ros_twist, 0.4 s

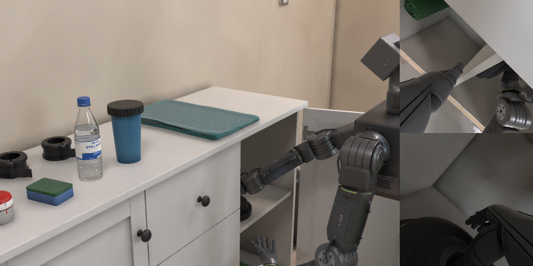R 684 32 494, 43 -4 -90, 90 -7 44, 78, tips 15 -4 105, 18 85 106, 3 87 105, -11 87 103, -23 84 87. L 431 105 471, 29 -44 85, -54 66 53, 23, tips 46 -88 62, 22 -120 83, 4 -127 88, -15 -121 82, -33 -105 70. Camera -359 1491 1384, 58 -75 -32, -80 -60 -2

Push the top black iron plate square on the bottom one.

right_twist: {linear: {x: -0.001, y: -0.001, z: 0.002}, angular: {x: 0.00, y: 0.00, z: 0.00}}
right_gripper: {position: 0.057}
right_thumb: {thumb_x: -0.002, thumb_y: 0.002, thumb_z: -0.001}
right_index: {index_x: 0.000, index_y: 0.000, index_z: 0.000}
right_middle: {middle_x: 0.000, middle_y: 0.000, middle_z: 0.000}
right_ring: {ring_x: 0.000, ring_y: -0.002, ring_z: 0.000}
right_little: {little_x: 0.000, little_y: 0.000, little_z: 0.000}
left_twist: {linear: {x: -0.003, y: 0.001, z: -0.003}, angular: {x: 0.02, y: 0.00, z: 0.00}}
left_gripper: {position: 0.025}
left_thumb: {thumb_x: 0.000, thumb_y: 0.000, thumb_z: 0.000}
left_index: {index_x: 0.000, index_y: -0.004, index_z: -0.004}
left_middle: {middle_x: 0.000, middle_y: -0.001, middle_z: -0.005}
left_ring: {ring_x: 0.000, ring_y: 0.000, ring_z: 0.000}
left_little: {little_x: 0.000, little_y: 0.000, little_z: 0.000}
